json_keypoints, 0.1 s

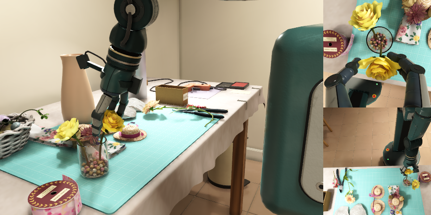R 499 -93 874, 36 6 -93, 25 -97 4, 47, tips 0 -34 122, 10 23 122, -10 32 123. Camera 138 290 1055, 49 -82 -28, -86 -51 -3
{"arm": {"points": [455.1, -99.6, 985.8, 490.3, -60.1, 873.0, 506.9, -125.3, 875.4], "thumb": [0.0, -34.3, 122.2], "index": [9.7, 23.0, 122.4], "middle": [-9.7, 31.8, 123.2]}}

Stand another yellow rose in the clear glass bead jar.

{"arm": {"points": [456.7, -99.9, 981.2, 493.8, -67.5, 868.6, 506.8, -118.5, 870.5], "thumb": [0.0, -29.7, 122.0], "index": [9.7, 21.8, 122.6], "middle": [-9.7, 26.9, 122.9]}}
